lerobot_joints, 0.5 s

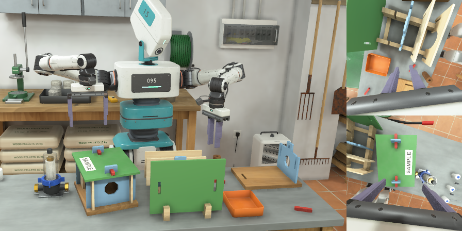R joints 132 62 -115 103 -69 98 -141, 419 -335 1111, 0 0 -100, 0 -100 0, 128. L joints 108 29 -106 76 107 -87 -30, 548 186 1029, 0 1 -100, -96 -29 0, 36. Torso joints 391. Base. Camera 1951 -442 1592, -92 29 -28, 29 96 4
{"right_j1.pos": 132.2, "right_j2.pos": 61.7, "right_j3.pos": -114.9, "right_j4.pos": 103.0, "right_j5.pos": -68.6, "right_j6.pos": 98.4, "right_j7.pos": -141.3, "right_grip.pos": 100, "left_j1.pos": 108.1, "left_j2.pos": 29.5, "left_j3.pos": -106.4, "left_j4.pos": 75.5, "left_j5.pos": 106.9, "left_j6.pos": -87.4, "left_j7.pos": -29.6, "left_grip.pos": 28, "t1.pos": 391.3, "forward.pos": 0.0, "left.pos": 0.0, "turn_left.pos": 0.0}

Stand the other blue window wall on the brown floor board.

{"right_j1.pos": 132.2, "right_j2.pos": 61.7, "right_j3.pos": -114.9, "right_j4.pos": 103.1, "right_j5.pos": -68.6, "right_j6.pos": 98.4, "right_j7.pos": -141.3, "right_grip.pos": 100, "left_j1.pos": 104.8, "left_j2.pos": 10.9, "left_j3.pos": -102.8, "left_j4.pos": 62.1, "left_j5.pos": 107.5, "left_j6.pos": -88.2, "left_j7.pos": -42.6, "left_grip.pos": 28, "t1.pos": 391.1, "forward.pos": -0.1, "left.pos": 0.0, "turn_left.pos": 0.0}
